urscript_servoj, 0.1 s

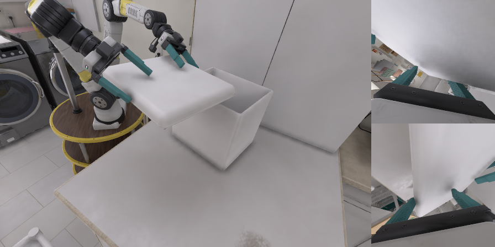R joints 21 -26 -42 96 20 59 -28, 270 -577 447, 75 -27 -60, 56 74 36, 110. L joints -54 19 4 83 3 22 15, 464 -433 448, 40 -80 -44, 72 57 -38, 93. Camera 280 -1104 710, 22 75 -62, 97 -22 8
servoj([0.3670, -0.4475, -0.7305, 1.6781, 0.3440, 1.0232, -0.4858]) # right
rq_move(0) # right
servoj([-0.9475, 0.3360, 0.0755, 1.4429, 0.0571, 0.3877, 0.2559]) # left
rq_move(40) # left

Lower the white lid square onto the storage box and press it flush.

servoj([0.3236, -0.4289, -0.6821, 1.7094, 0.3957, 0.9865, -0.4692]) # right
servoj([-0.8269, 0.3549, 0.1765, 1.4184, 0.1582, 0.3980, 0.1469]) # left
rq_move(57) # left
